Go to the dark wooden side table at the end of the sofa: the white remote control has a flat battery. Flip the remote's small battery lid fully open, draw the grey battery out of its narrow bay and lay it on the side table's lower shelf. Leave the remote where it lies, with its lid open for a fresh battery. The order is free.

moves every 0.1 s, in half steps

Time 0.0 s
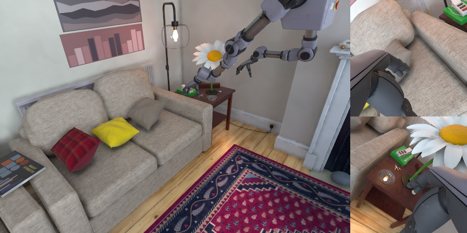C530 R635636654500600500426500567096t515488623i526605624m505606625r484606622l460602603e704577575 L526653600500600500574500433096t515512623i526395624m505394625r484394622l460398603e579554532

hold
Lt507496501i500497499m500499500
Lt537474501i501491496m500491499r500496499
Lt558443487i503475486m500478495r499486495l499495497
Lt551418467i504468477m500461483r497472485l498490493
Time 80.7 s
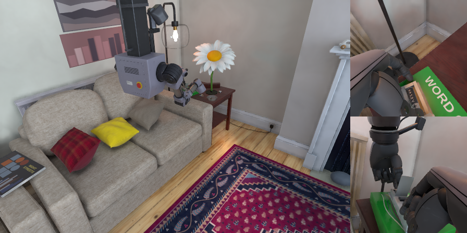C530 R525689716452573550508447585000t521544580i520542622m505544575r489540566l473538560e504664604 L512690743542591494547473416035t515488624i523420626m505456575r489460566l473463559e456644658

L498504499
L496502501
L496502501
L494500501
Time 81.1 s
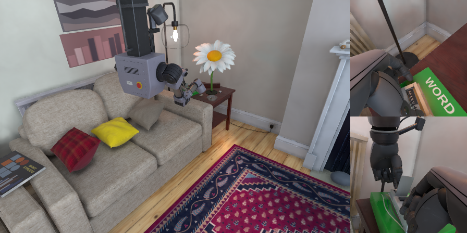C530 R525689716453573550508447585000t521544580i520543622m505544575r489540566l473538560e504664604 L512690744542591494547473416037t515490624i523420626m505456575r489460566l473463559e456644658

L494496501t500498500
L494494501
L496494501t500496500
L496494501
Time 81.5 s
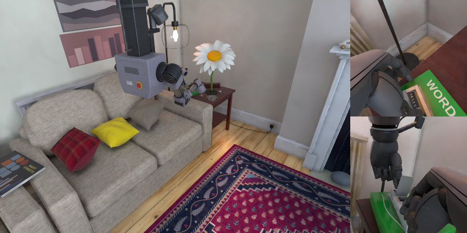C530 R525689716453573550508447585000t521544580i520543622m505544575r489540566l473538560e504664604 L512689745541591494547473416034t515488624i523420626m505456575r489460566l473463559e456643659

L496492501t500499500
L496492501
L496496501t500501500
hold
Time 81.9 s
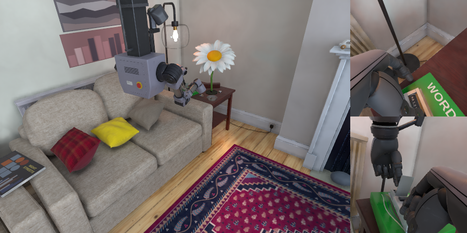C530 R525689716453573550508447585000t521544580i520543622m505544575r489540566l473538560e504664604 L511687746541591494547473416034t515487624i523420626m505456575r489460566l473463559e456643660

hold
hold
L502506489
L506508484502498501500
L506510484
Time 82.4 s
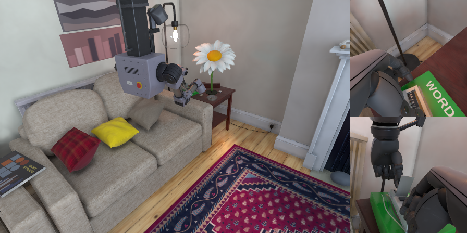C530 R525689716453573550508447585000t521544580i520543622m505544575r489540566l473538560e504664604 L512688744541591496548474416035t515488624i523420626m505456575r489460566l473463559e456643659

L504512489
L499512494
L498510499
L494506501
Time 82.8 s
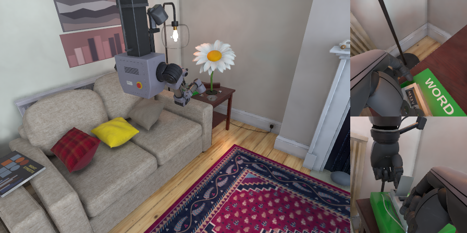C530 R525689716453573550508447585000t521544580i520543622m505544575r489540566l473538560e504664604 L513690744541591496548474416035t515488624i523420626m505456575r489460566l473463559e457644658

L495504503
L493504504
L493504504t500497500
hold
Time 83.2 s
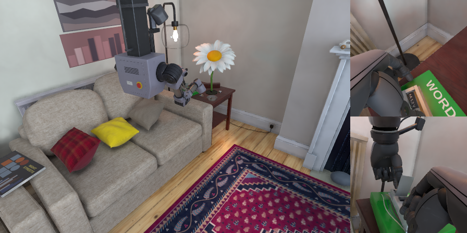C530 R525689716452573550508447585000t521544580i520543623m505544575r489540566l473538560e504664604 L512690745541591495548474416039t515492624i523420626m505456575r489460566l473463559e456643659

Lt500494500
Lt500493500
L496504499500500500500t500492500
Lt500491500
hold
L494504501t500490500
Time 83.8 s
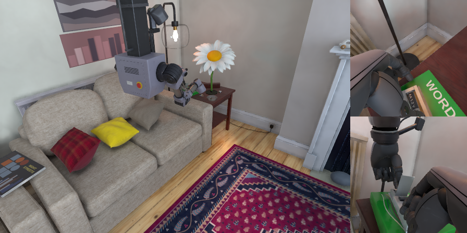C530 R525690716452573550508447585000t521544580i520543623m505544575r489540566l473538560e504664604 L512690745542591495548474416038t515492624i523420626m505456575r489460566l473463559e456643659

L493504504t501489500
L491504506
L489504507t501487500
L491504506t500490499
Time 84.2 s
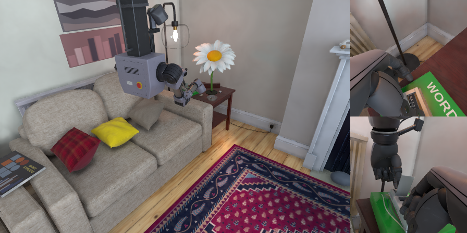C530 R525690716452573550508447585000t521544580i520543623m505544575r489540566l473538560e504664604 L511690746542591495548474416037t516490625i523420626m505456575r489460566l473463559e456643660

L491502506
Lt500488499
Lt500486499
hold
Lt500485498
Lt500484498
L493498504500500500500t500483498
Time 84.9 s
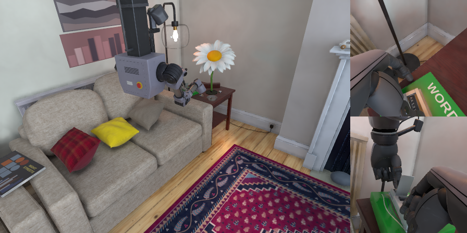C530 R525690716452573550508447585000t521544580i520544623m505544575r489540566l473538560e504664604 L511690747542591495548473416038t515491624i523420626m505456575r489460566l473463559e456642661

L493494506498502499500
L492490508496502499500t500483498
L490488511495502497500t500483498
L489490513495502495500t501486499
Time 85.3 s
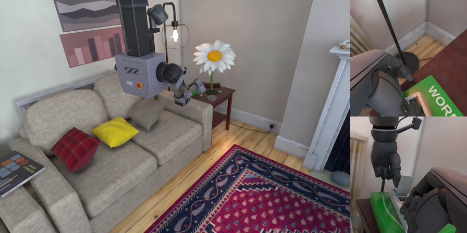C530 R525689716453573550508447585000t521544580i520543622m505544575r489540566l473538560e504664604 L510688749544590491546470417022t515476623i523420626m505456575r489460566l473463559e455641663

L494494508492504494500t500507501
L495496505490504494500t500512502
L495496505490504494500t500512501
L495498503
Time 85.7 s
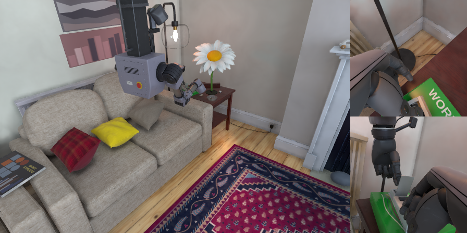C530 R525689716453573550508447585000t521544580i520543622m505544575r489540566l473538560e504664604 L509687751547587485542463417033t515486624i523420626m505456575r489460566l473463559e453639666

hold
hold
hold
L503506485503498503500
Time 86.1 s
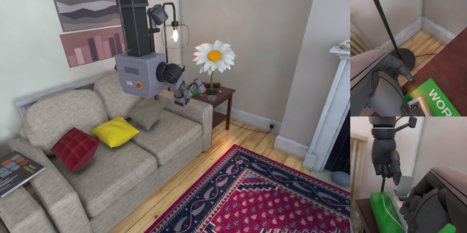C530 R525689716453573550508447585000t521544580i520543622m505544575r489540566l473538560e504664604 L509687750547587485542463417034t515488624i523420626m505456575r489460566l473463559e453639667

L508508473505498505500
L511510467507498504500
L509510469508496506500
L507508476507498504500
